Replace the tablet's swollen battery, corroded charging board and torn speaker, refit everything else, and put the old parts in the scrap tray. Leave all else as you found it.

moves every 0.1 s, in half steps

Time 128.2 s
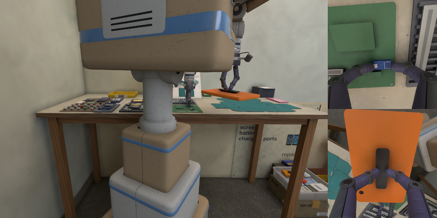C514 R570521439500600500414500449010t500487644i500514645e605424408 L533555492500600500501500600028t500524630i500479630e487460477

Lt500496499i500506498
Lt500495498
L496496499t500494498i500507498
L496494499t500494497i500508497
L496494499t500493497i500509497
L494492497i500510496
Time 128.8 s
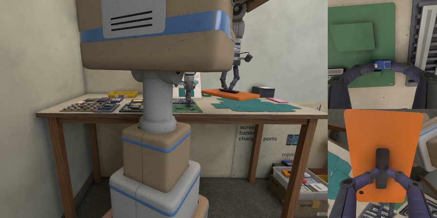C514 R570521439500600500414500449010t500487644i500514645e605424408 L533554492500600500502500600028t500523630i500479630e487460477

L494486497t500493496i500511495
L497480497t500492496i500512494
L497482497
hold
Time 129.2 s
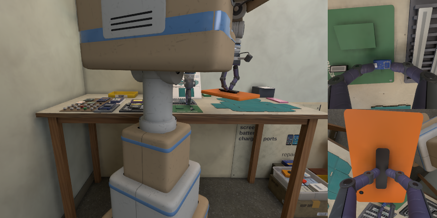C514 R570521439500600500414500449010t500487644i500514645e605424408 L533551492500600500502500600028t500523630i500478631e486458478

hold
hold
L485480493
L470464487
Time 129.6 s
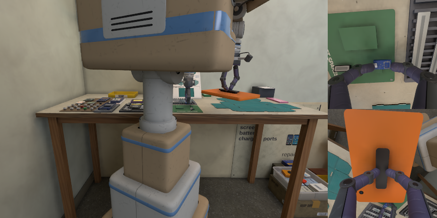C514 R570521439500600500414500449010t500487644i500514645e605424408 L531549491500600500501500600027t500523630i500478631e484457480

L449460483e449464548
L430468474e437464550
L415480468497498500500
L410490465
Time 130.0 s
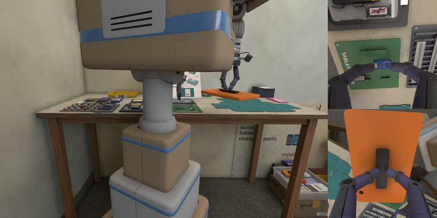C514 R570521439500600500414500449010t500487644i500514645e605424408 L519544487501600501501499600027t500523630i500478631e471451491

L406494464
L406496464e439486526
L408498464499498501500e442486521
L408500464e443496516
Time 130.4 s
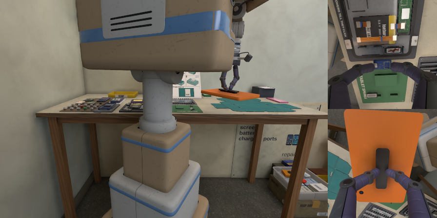C514 R570521440500600500414500449010t500487644i500514645e605424408 L497543478501600500500500600027t500523630i500478631e455449498

L408500464499498501500e440504514
L410502465e440506511
L415508465e448510507
L423514467
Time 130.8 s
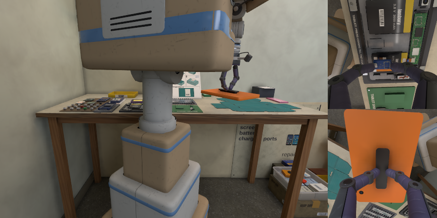C514 R570521440500600500414500449010t500487644i500514645e605424408 L480544472501600500499500600027t500523630i500478631e443450500

L442520475499498501500
L463522485
L483522491
L496518496
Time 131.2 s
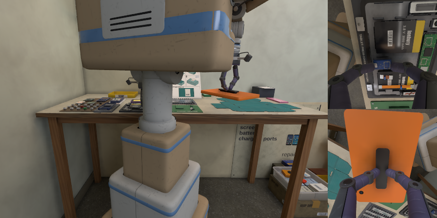C514 R570521440500600500414500449010t500487644i500514645e605424408 L471550469500600499498501600027t500523630i500478631e437455500

L500508497501500501500
hold
hold
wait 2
L501498499
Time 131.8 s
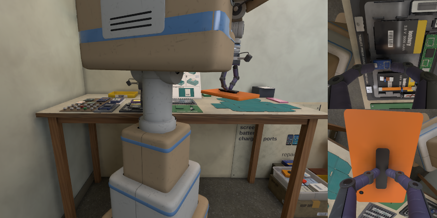C514 R570521440500600500414500449010t500487644i500514645e605424408 L471551469500600500498500600027t500523630i500478631e437456500

L504498499
hold
hold
hold
L499500499
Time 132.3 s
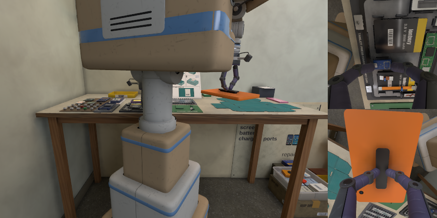C514 R570521440500600500414500449010t500487644i500514645e605424408 L472551469500600500498500600027t500523630i500478631e438456500

L500504500
L500506497
L500504497
L499500496
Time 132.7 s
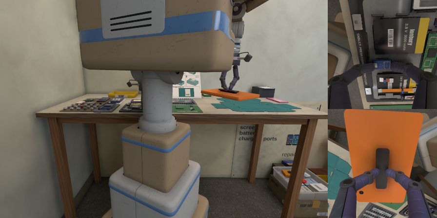C514 R570521440500600500414500449010t500487644i500514645e605424408 L472552469500600500498500600027t500523630i500478631e438457500

L497498497
hold
L499498501
L501500501
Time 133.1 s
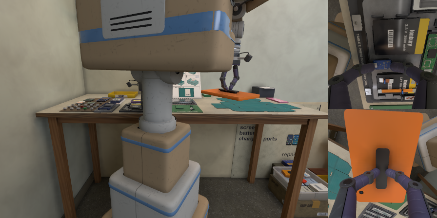C514 R570521440500600500414500449010t500487644i500514645e605424408 L472552469500600500498500600028t500522630i500478631e437457500

L506498500
L506498497
L504498496
L501500496
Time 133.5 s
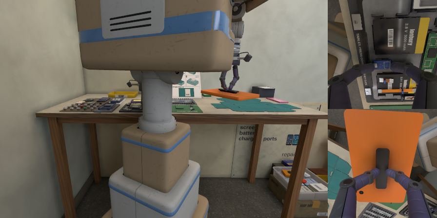C514 R570521440500600500414500449010t500487644i500514645e605424408 L472552469500600500498500600028t500523630i500478630e438457500

hold
L501500499
L501502499
hold
hold
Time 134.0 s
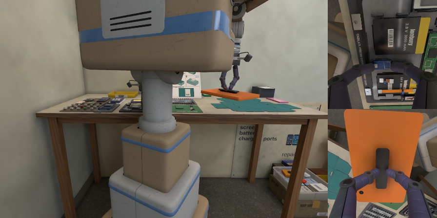C514 R570521440500600500414500449010t500487644i500514645e605424408 L472553469500600500498500600028t500523630i500479630e438457500

L500500497t500496498i500506498
L500498497t500500501i500501500
L501496499t500502500i500498500
L501492499t500503500i500497500
L500486497i500497500
L499484496
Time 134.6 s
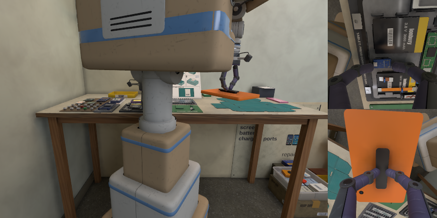C514 R570521440500600500414500449010t500487644i500514645e605424408 L472552469500600500498500600032t500525630i500477630e438456500

L499488499500502500500
L499494499i500499501
hold
hold
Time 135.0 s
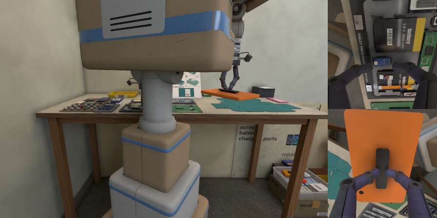C514 R570521440500600500414500449010t500487644i500514645e605424408 L472550469500600500499500600035t500526630i500475631e438455500

L503482500500516500500t500494500i500505500
L506468503500532500500
L511466509500538500500i500505500
L518474513500536500500t500498500i500505500
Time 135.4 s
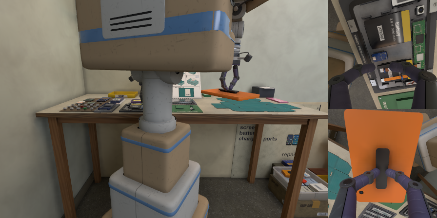C514 R570521440500600500414500449010t500487644i500514645e605424408 L474545471500600500521500598024t500520630i500480631e438452500

L521482516500538500500t500498500i500505500
L522490517500538500500t500498500
L522494517500538500500t500497500
L522496517501538499500t500500499i500503499e511488500
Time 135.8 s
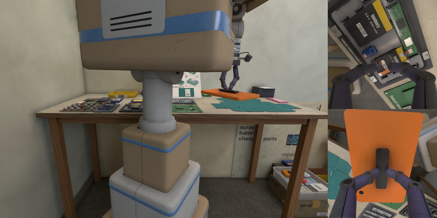C514 R570521440500600500414500449010t500487644i500514645e605424408 L479543475500600499548501588017t500518630i500484631e440449501

L522498517501538499500t500497498i500506497
L522498517500536500500t500499499i500502499
L522498517500538500500t500499501i500498501
L522496517501538499500
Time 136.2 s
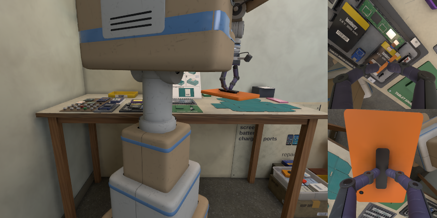C514 R570521440500600500414500449010t500487644i500514645e605424408 L484543479500600500571500571014t500517630i500486630e443447500

L522496517501538499500
L521498519500538500500
L521498519500538500500
L521496516501536499500
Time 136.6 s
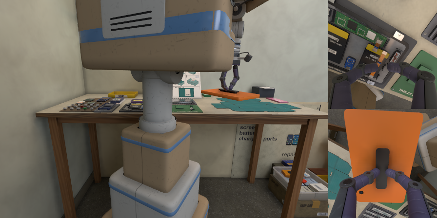C514 R570521440500600500414500449010t500487644i500514645e605424408 L489543483500600500588500548015t500517630i500485630e446446500

L521498516501536499500
L522500517500538500500
L521506519500538500500
L518512516501538499500
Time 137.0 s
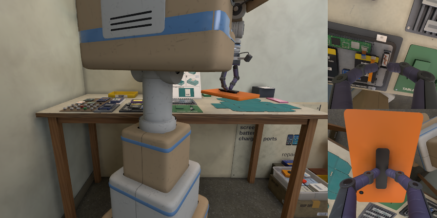C514 R570521440500600500414500449010t500487644i500514645e605424408 L493545487500600499598500522015t500517630i500485630e449446499

L513518510501538499500
L508522506501536499500e518506496
L501520501500522500500
L499516499
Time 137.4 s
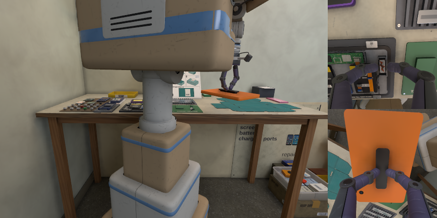C514 R570521440500600500414500449010t500487644i500514645e605424408 L495549489500600499600500501015t500517630i500485630e452447499

L500512497
L500510497501500499500
L499506499
L499504499
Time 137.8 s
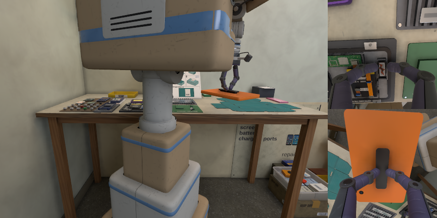C514 R570521440500600500414500449010t500487644i500514645e605424408 L495552489500600500600500501015t500517630i500485630e453449498

hold
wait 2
Lt500495500i500505500
hold
Lt500495500i500505500
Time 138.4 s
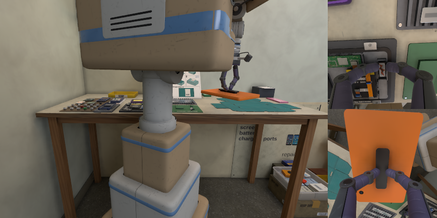C514 R570521440500600500414500449010t500487644i500514645e605424408 L495552489500600500600500501011t500514630i500487631e453450498

Lt500496500i500502500
Lt500499498i500504497
Lt500497496i500509494
Lt500495495i500512493
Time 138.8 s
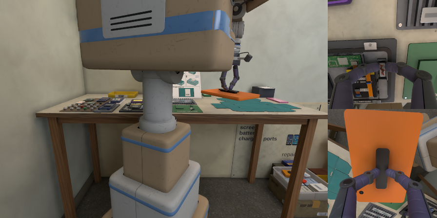C514 R570521440500600500414500449010t500487644i500514645e605424408 L495552489500600500600500501008t500512630i500488631e453450498

Lt500494496i500511494
Lt500493496
hold
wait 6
L499496499
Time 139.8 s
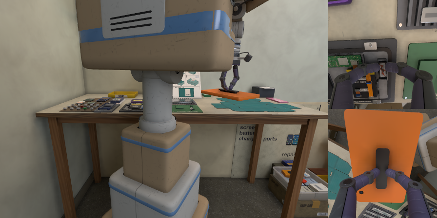C514 R570521440500600500414500449010t500487644i500514645e605424408 L495552489500600500600500501008t500513630i500488630e453450498

L499494499
L500494497
L500492497
L499490499
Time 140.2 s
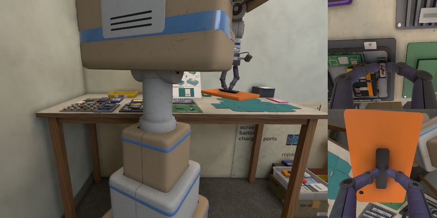C514 R570521440500600500414500449010t500487644i500514645e605424408 L495551489501600500600499501008t500513630i500488630e453449498

L499488499
L497486497
L496478499
L490462507501500501500
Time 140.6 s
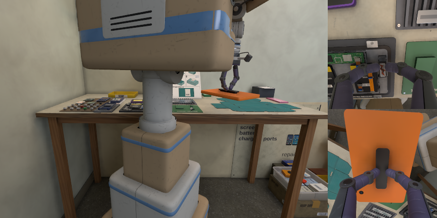C514 R570521440500600500414500449010t500487644i500514645e605424408 L494547489500600500600500501008t500513630i500488630e452447499

L480446517
L460446534504500501500
L442456549506500500500
L429474559506502500500
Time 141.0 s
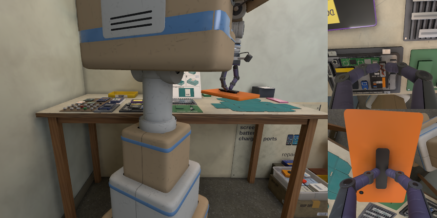C514 R570521440500600500414500449010t500487644i500514645e605424408 L485537498500600503600500501008t500513630i500488630e442440500

L423486564508502500500
L424492566508500500500
L426496564507500501500
L424498566507502501500
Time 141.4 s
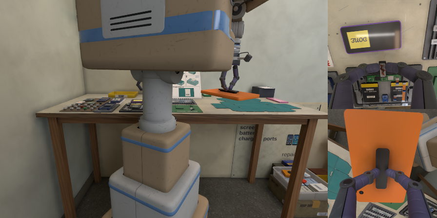C514 R570521440500600500414500449010t500487644i500514645e605424408 L469537513500600508600500500008t500513630i500488630e425438500

L423498564508502500500e435512488
L424496563508500500500
L427496563507500501500
L427496566508500500500e456514487
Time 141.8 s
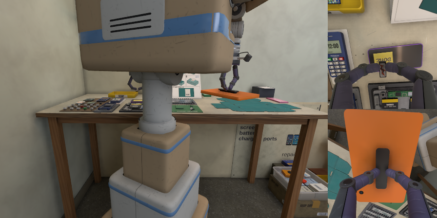C514 R570521440500600500414500449010t500487644i500514645e605424408 L454537525501599513600500499008t500513630i500488630e412440497

L424498566508500500500e455516485
L423498564508502500500
L426496564508502500500
L427496563510500502500
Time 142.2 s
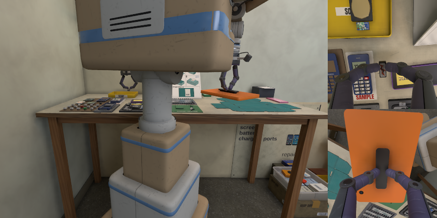C514 R570521440500600500414500449010t500487644i500514645e605424408 L436537542501598519600499499008t500513630i500488630e403442493

L426496564510500502500
L426498564507502501500
L427500560507502501500
L430504560508500500500
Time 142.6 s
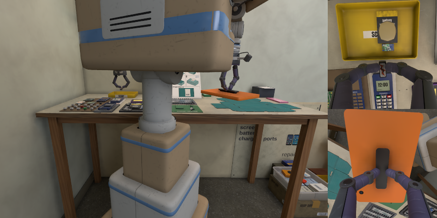C514 R570521440500600500414500449010t500487644i500514645e605424408 L419538557501597523600499498008t500513630i500488630e402444493

L437510553508500500500
L454514539507500501500
L473518524507500501500
L489510508
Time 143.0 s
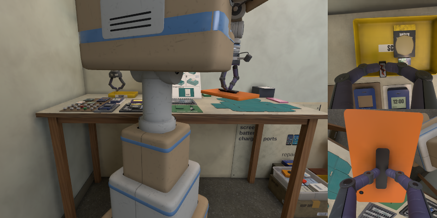C514 R570521440500600500414500449010t500487644i500514645e605424408 L411541565501596527600500498008t500513630i500488630e406449495

hold
hold
L501496496
L501498496
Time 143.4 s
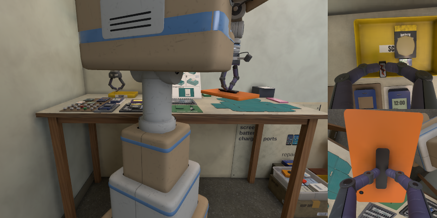C514 R570521440500600500414500449010t500487644i500514645e605424408 L410542565501596528600500498008t500513630i500488630e406450495

L501506496
L501516496
L501526496
L501532496
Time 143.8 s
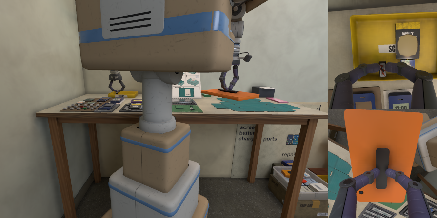C514 R570521440500600500414500449010t500487644i500514645e605424408 L410547565501596528600500498008t500513630i500488630e408452495

L501532496
L501526496
L501518496
L500508497
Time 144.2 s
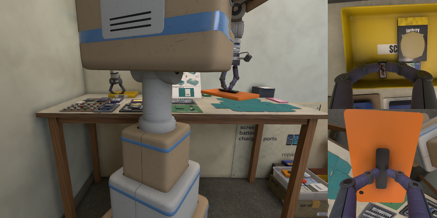C514 R570521440500600500414500449010t500487644i500514645e605424408 L411553565501596528600500498008t500513630i500488630e410457496

L500504497
L501502496
hold
hold
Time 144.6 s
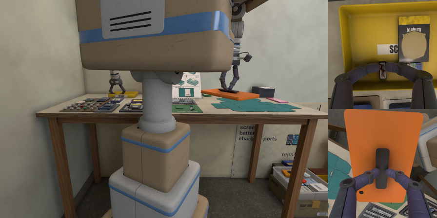C514 R570521440500600500414500449010t500487644i500514645e605424408 L411554565501596528600500498008t500513630i500488630e411458496

hold
Lt500496498i500506498
L500494494t500500499i500501500
L500490494t500502500i500498500
L500488497t500503500i500497500
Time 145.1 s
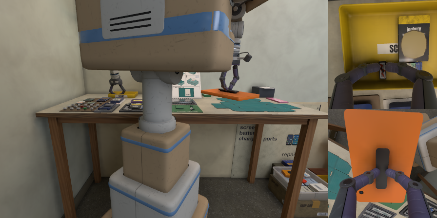C514 R570521440500600500414500449010t500487644i500514645e605424408 L411553565501596528600500498009t500513630i500488631e411458496

L500482497500500500500i500497500
L501476496t500502500i500498500
L500470494
L500462497
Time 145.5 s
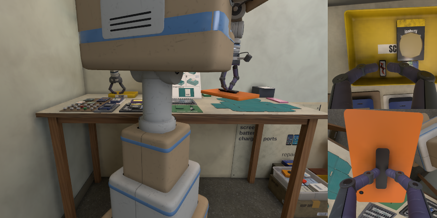C514 R570521440500600500414500449010t500487644i500514645e605424408 L411550565501596528600500498014t500516630i500485631e409455496

L501460496
L501456493
L506454483499502501500
L510456470497502500500
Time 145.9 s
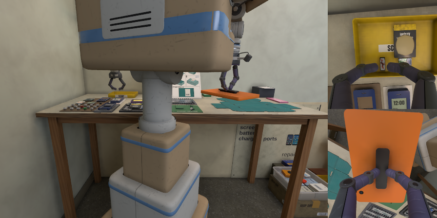C514 R570521440500600500414500449010t500487644i500514645e605424408 L411541564501596527600500497015t500516630i500485631e405449494

L522460448494502500500
L532468427490502501500
L538478413489504500500
L541486404489504500500
